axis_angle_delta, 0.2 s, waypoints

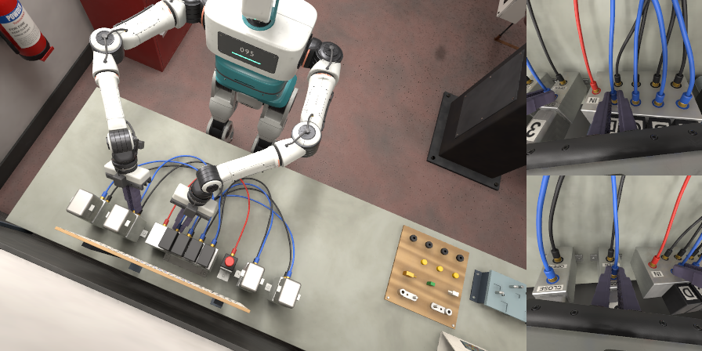R 702 -147 110, 49 21 -85, 0 97 24, 12. L 703 10 109, 49 -21 -84, 2 97 -23, 12. Base. Camera 825 212 1241, -33 -1 -94, -37 92 12

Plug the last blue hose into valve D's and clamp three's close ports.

right position: -0.1 -0.1 0.1; gripper: 2.7
left position: 0.0 0.1 0.1; gripper: 2.7
base: 0.0 0.0 0.0
